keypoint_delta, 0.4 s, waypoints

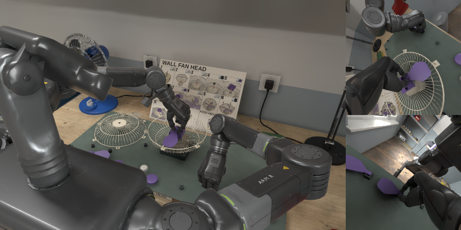R 132 667 546, -2 100 -5, -40 -5 -91, 0, tips 15 37 124, 16 57 125, 7 45 63, -10 43 56, -22 42 51. L 10 571 765, -9 98 19, -92 -15 37, 0, tips 15 -37 124, 16 -57 125, 7 -45 63, -10 -42 56, -22 -42 51. Base. Camera 714, 0 55 83, 100 1 0

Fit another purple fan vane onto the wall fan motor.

R500501500t501514495i502486494m500500500r500500500l500500501 L489501528516508456516502455t502485494i502514495r500500500l500500500 B500500500
